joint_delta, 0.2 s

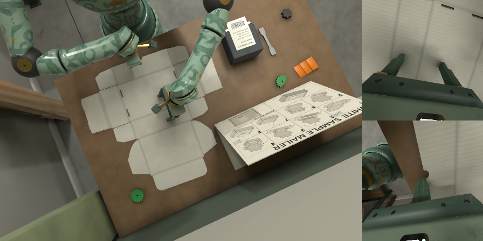R joints 64 17 -92 107 99 -107 33, 311 -19 25, -10 0 -99, 99 1 -10, 0. L joints 68 14 -81 60 103 -77 -27, 538 31 17, 0 -35 -94, -100 -1 0, 89. Torso joints 392. Base. Camera 696 33 1051, -8 4 -100, 34 94 1

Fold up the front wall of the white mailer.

R521506494542467489540501 L490488498474497506482501 B500500500
